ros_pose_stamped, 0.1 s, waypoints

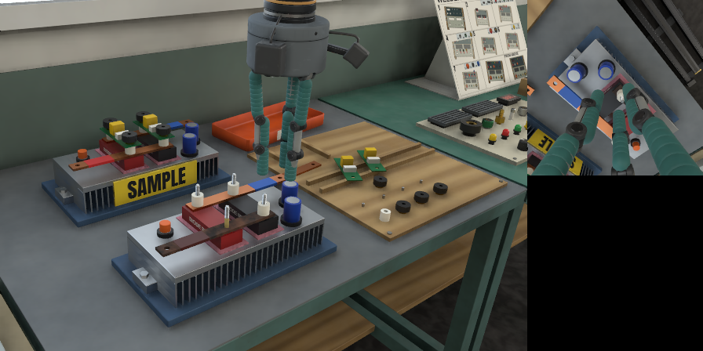R 358 -381 159, -1 1 -100, 0 100 1, 30. Camera 829 139 494, -58 -68 -45, -78 63 6
pose: {position: {x: 0.3578, y: -0.3809, z: 0.1590}, orientation: {x: 0.000, y: -1.000, z: -0.005, w: 0.003}}
gripper: {position: 0.0305}

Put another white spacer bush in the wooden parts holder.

pose: {position: {x: 0.3776, y: -0.3834, z: 0.1370}, orientation: {x: 0.001, y: -1.000, z: -0.006, w: 0.000}}
